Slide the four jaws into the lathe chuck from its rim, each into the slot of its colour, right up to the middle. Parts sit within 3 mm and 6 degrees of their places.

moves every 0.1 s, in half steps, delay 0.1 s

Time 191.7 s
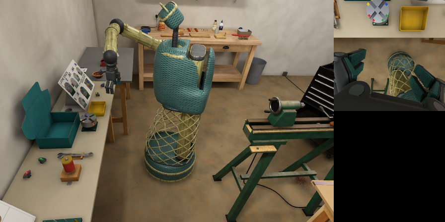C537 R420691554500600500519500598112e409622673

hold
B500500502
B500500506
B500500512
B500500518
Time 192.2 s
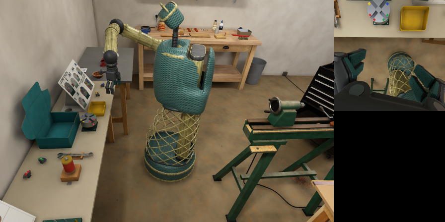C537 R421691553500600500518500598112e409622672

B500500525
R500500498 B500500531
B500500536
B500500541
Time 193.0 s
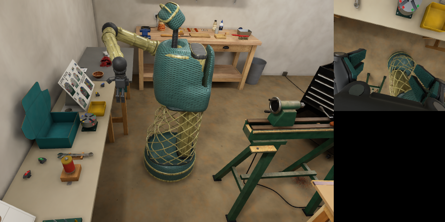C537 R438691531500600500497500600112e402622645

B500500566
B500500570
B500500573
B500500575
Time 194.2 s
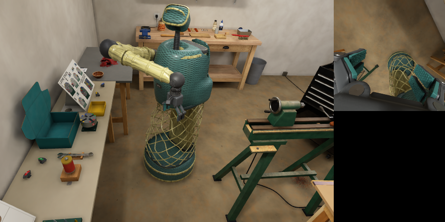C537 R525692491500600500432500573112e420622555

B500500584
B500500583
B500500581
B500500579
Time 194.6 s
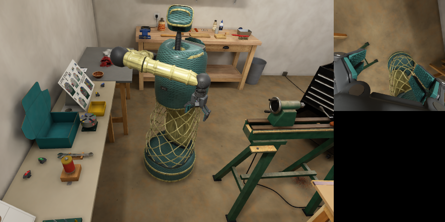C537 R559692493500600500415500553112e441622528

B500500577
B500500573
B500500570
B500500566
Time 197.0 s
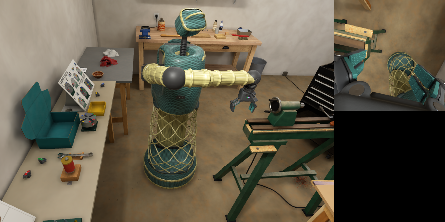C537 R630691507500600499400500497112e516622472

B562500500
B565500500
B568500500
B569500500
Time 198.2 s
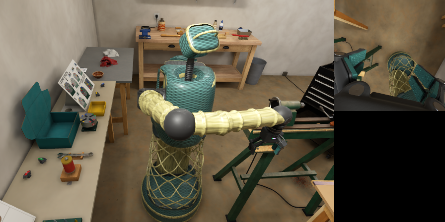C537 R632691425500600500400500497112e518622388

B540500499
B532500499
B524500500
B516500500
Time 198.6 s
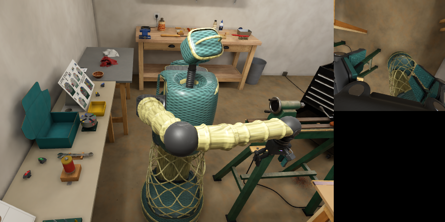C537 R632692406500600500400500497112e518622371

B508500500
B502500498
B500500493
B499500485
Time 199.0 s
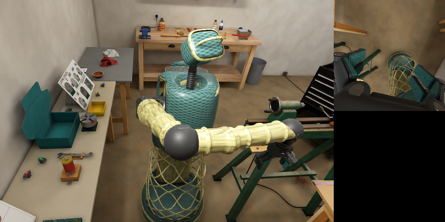C537 R632692403500600500400500498112e518622366

B499500478
B500500471
R498498500 B500500465
B500500458
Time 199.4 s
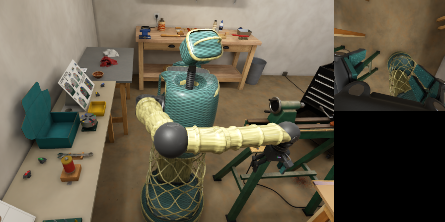C537 R625691396500600500400500505112e510622368

R498500500 B500500452
B500500446
B500500442
B500500437
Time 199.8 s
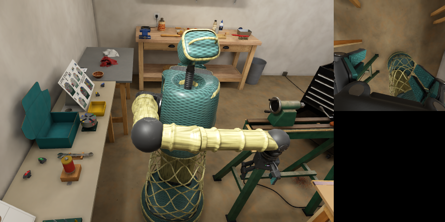C537 R608692384500600500402500520112e491622373

B500500432
B500500427
B500500424
R498500500 B500500421
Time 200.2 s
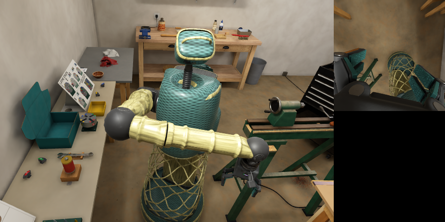C537 R582692372500600500408500540112e467622385

B500500420
B500500418
B500500417
B500500416
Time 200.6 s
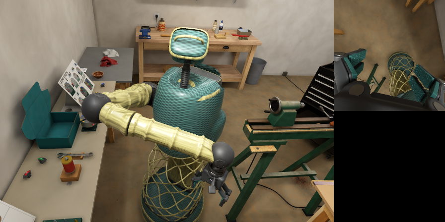C537 R549692365500600500421500561112e441622406

B500500416
B500500416
B500500417
B500500420
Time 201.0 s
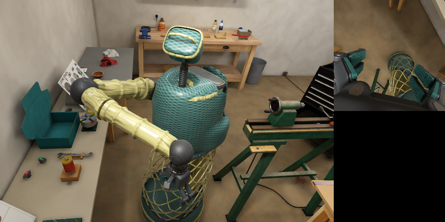C537 R515692367500600500439500579112e421622434

B500500422
B500500425
B500500428
R502498500 B500500432
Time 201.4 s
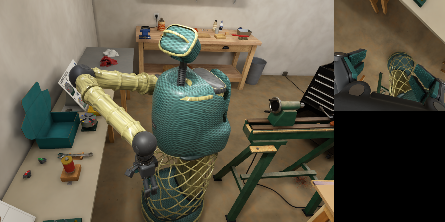C537 R485692376500600500459500591112e408622464

B500500436
B500500442
B500500448
B500500453
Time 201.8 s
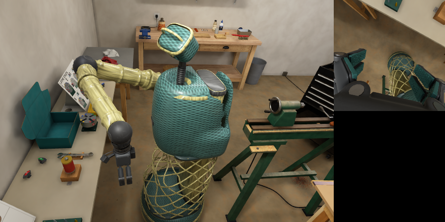C537 R463691388500600499477500597112e404622490

B500500459
B500500466
R502500499 B500500472
B500500478
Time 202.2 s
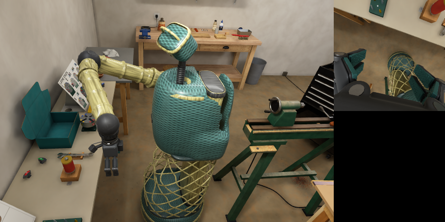C537 R450691398500600499488500599112e404622507

B500500486
R500500498 B500500493
hold
hold
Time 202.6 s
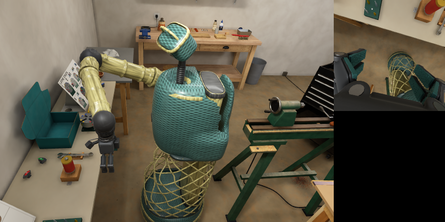C537 R447691401500600499492500600112e405622513

hold
R498500501
R487504503500506500500
R470508505500512500500
R442514509500522500500
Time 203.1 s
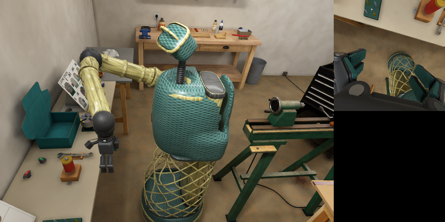C537 R446692401500600500494500600112e404622514

R418522516500532500481
R399528519500540502500
R391528520499542504463
R391530520501544504500
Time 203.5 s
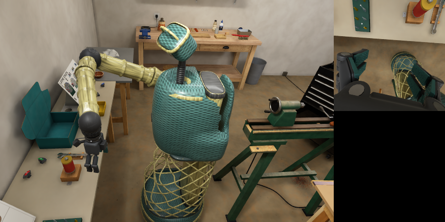C537 R429696404499600500516500599095e401624520

R389530519503544505480
R391530520503544505500
R388530521501544504480
R390530521501544504500
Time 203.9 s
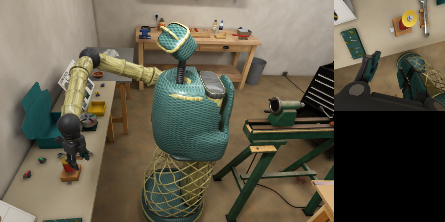C537 R405703408497600502548500588055e399627525

R388532521503544505500
R393536518505542505500
R393538518505544505500
R395538520503544505500
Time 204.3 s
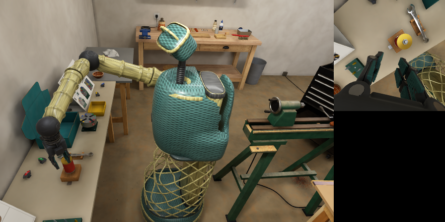C537 R380710413496600505574499568042e397631527

R395542520503544505500
R398550521505544503500
R403554520505546503500
R405558519503546503500
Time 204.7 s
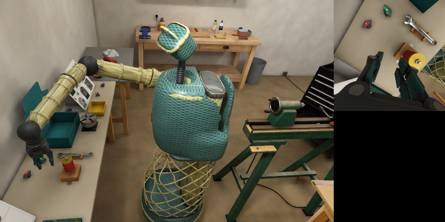C537 R357719417497599510592499539042e395638524

R407560519503544503500
R409564522503544503500
R411566520503544503500
R418560516501542502500
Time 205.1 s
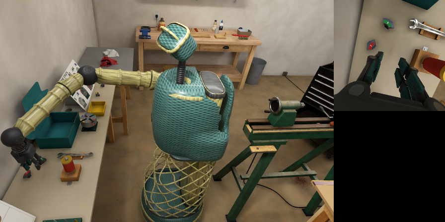C537 R336733422500599513600499505042e394651517

R431550513501536502500
R453534509501524502500
R474520504500514502500
R487508501
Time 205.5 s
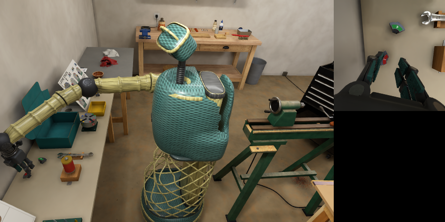C537 R321743426504599514598499479042e395665508

hold
R500502498500500502500
R500500498
hold
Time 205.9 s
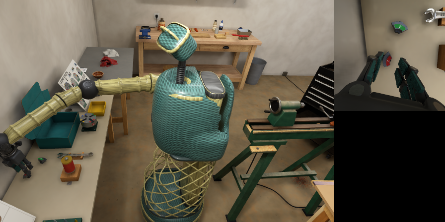C537 R319745426504599513597500476042e395666507

hold
hold
R500514498500498500485
R500528498
R500536498502498500500
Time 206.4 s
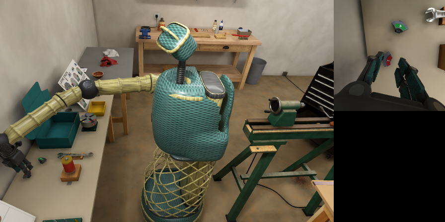C537 R319746426503599513597500477036e395667507

R500532500
R500524500500498500500
R500516502
R500508500
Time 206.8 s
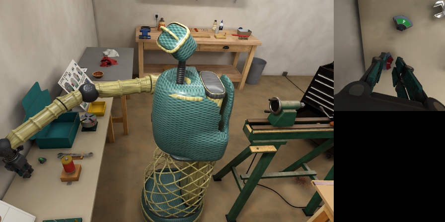C537 R319753425503599514598500478027e396671505

R500502500
R500500500500500500473
hold
hold
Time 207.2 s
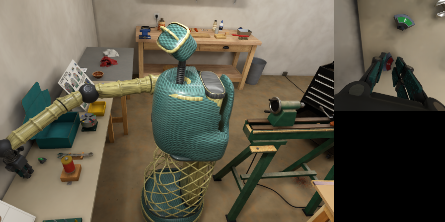C537 R319754425503599514598500478026e396672505

hold
R500498500
R500492500
R500484500
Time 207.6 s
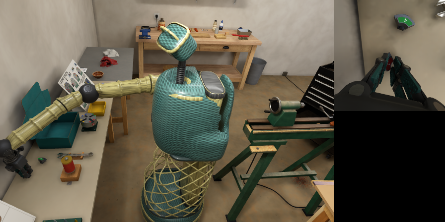C537 R319754425503599514598500478016e396672505

R502472500
R502464500
R500462500
R500468498
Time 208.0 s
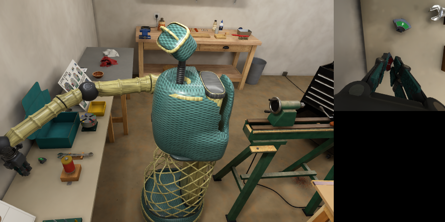C537 R319748426503599514598500478016e395669506

R500482498
hold
hold
hold
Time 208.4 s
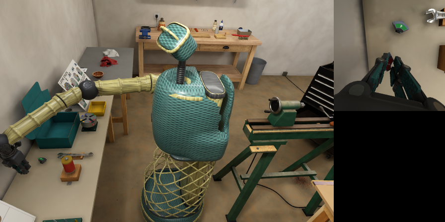C537 R319745425503599514598500478016e395667506

R510494509500492500500
R520488519500482500500
R536476537500468500500e482442576
R551470553500454500500e481428598
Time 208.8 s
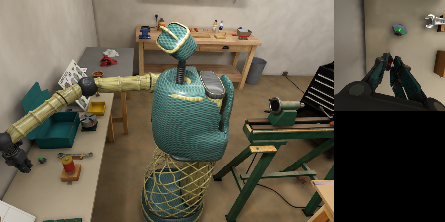C537 R322744428501599514599500488016e394664511

R561466564499444498500e484428611
R568466567499438498500e490436615
R572466570500436498500
R574470571501436496500
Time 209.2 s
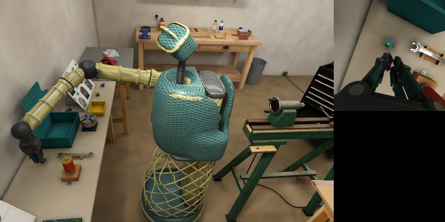C537 R336737442495599513595501530016e391648534

R571470572501434496500
R569472572500436498500
R569474574500436498500
R569474574500436498500
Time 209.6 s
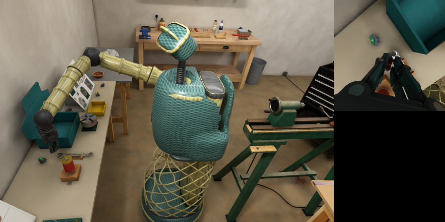C537 R351731457489599509570501571016e392638558

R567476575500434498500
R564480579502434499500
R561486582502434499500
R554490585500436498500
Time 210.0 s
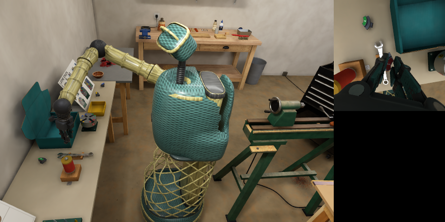C537 R364727472486599504534501594016e396633581

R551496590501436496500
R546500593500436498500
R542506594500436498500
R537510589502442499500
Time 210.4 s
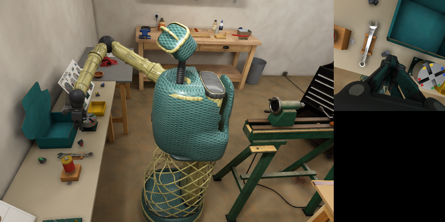C537 R376726493486599497481500598000e404634605

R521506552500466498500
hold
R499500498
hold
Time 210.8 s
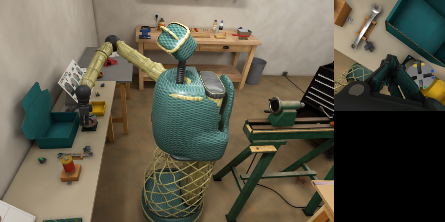C537 R380727503487599494460501592000e411637619

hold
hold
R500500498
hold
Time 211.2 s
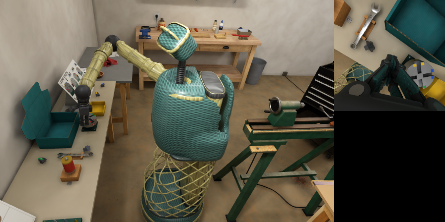C537 R380727503488599494460500592000e411636619

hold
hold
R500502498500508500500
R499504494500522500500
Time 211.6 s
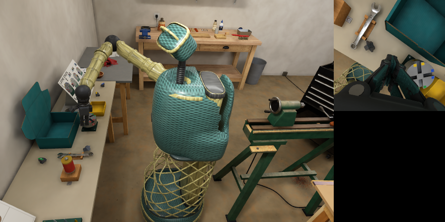C537 R380727503488599494461500592000e411636619

R500506490500542502500
R501508488500560502510
R501512488500572502509
R501512486501578502518e481492459
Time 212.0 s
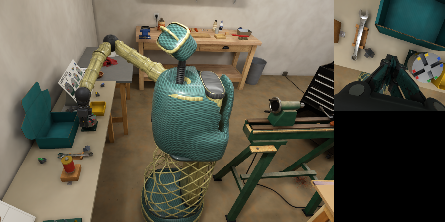C537 R380729501486599499496501600006e409634615

R501512486501580502500
R502512484501580502518
R501512486503582505500
R501512486503582505510
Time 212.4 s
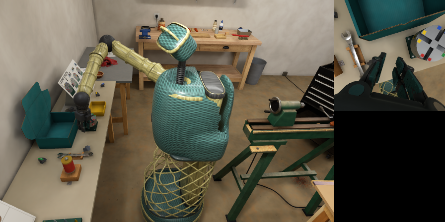C537 R380732498486599508553501585028e405632605

R502512484503580503500
R501512486505580503505e480500452
R501514486505582503500
R501514486506582501500
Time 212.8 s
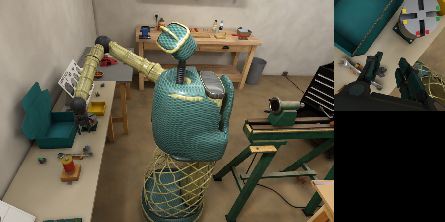C537 R380734495491598517589500546044e401630594

R502512484506580501500
R502512484506580501500
R502512484504580499500
R501512486505580497500
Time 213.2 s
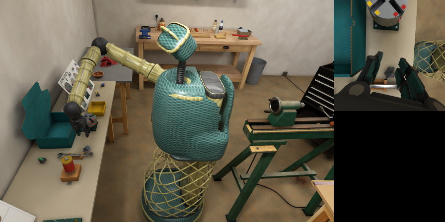C537 R380737492503597524599501486044e398631585

R503512486505580497500
R504512484505580497500
R502512482505580497500
R502512482503580497500e497514505
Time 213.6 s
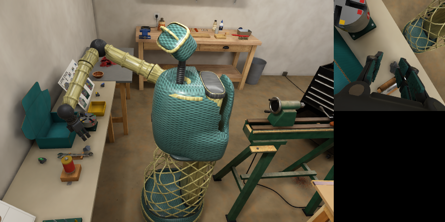C537 R381740488521596519568500426044e397632582

R502514484500580498500
R502514484500580498500
R502512484500580498500
R500510482500580498500
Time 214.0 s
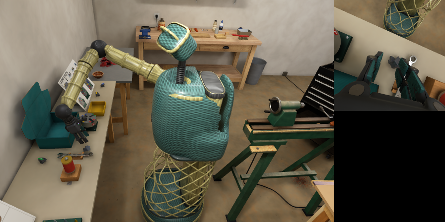C537 R381743485530595504514500401044e397634583

R499510485500574498500
R501510488499562498500
R502506490498542500500
R501502494500524500500
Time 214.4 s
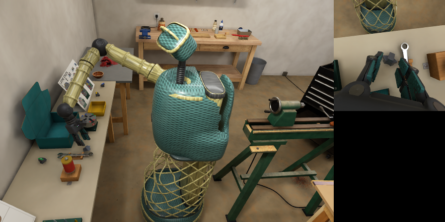C537 R381746482530595488464500407044e398633587

R499500498500512500500
hold
R500500500
hold
